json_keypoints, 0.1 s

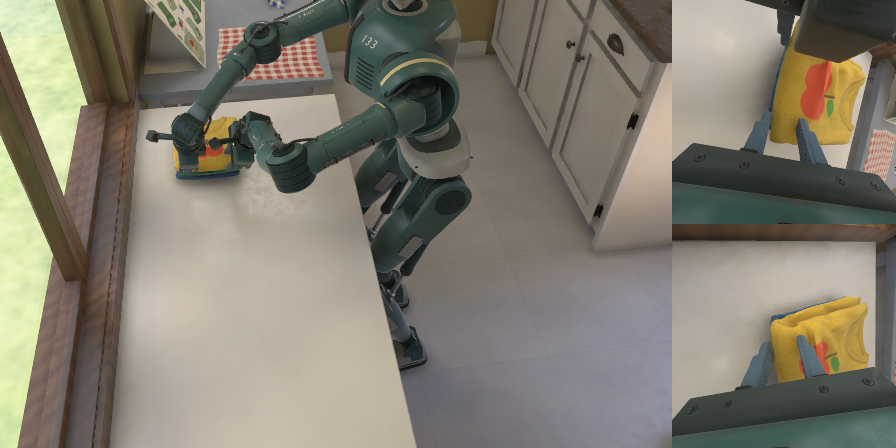R 576 -46 836, 13 -47 -88, -3 -88 47, 36. L 465 -40 835, 36 -44 -82, -3 -89 46, 36. Base. Camera 437 1394 2053, -12 -68 -72, -98 18 0
{"right": {"points": [561.1, 9.8, 941.5, 577.1, -21.4, 823.4, 575.7, -71.0, 849.6]}, "left": {"points": [421.6, 12.9, 933.6, 464.5, -64.7, 848.1, 466.1, -15.6, 822.3]}, "base": [0.0, 0.0, 0.000]}

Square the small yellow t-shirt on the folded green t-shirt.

{"right": {"points": [562.2, 15.5, 947.1, 578.4, -8.3, 827.2, 576.9, -59.5, 850.4]}, "left": {"points": [421.9, 20.2, 937.9, 464.9, -52.0, 847.9, 466.6, -1.3, 825.2]}}
